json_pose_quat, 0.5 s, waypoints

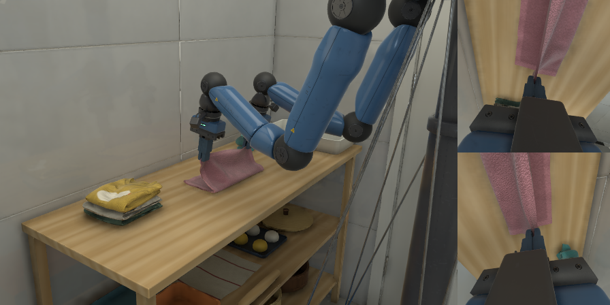R 522 -92 93, 25 0 -97, 97 0 25, 5. L 534 138 106, 16 0 -99, -99 0 -16, 3. Base. Camera -243 1119 526, 54 -78 -31, -82 -58 2
{"right": {"position": [0.522, -0.092, 0.093], "rotation": [0.090, 0.700, 0.703, 0.089], "gripper": 0.005}, "left": {"position": [0.534, 0.138, 0.106], "rotation": [0.056, -0.704, 0.706, -0.055], "gripper": 0.003}, "base": [0.000, 0.000, 0.000]}

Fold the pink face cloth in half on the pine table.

{"right": {"position": [0.547, -0.093, 0.063], "rotation": [0.050, 0.704, 0.707, 0.051], "gripper": 0.007}, "left": {"position": [0.565, 0.136, 0.076], "rotation": [-0.005, -0.706, 0.708, 0.008], "gripper": 0.000}, "base": [0.000, -0.001, 0.000]}
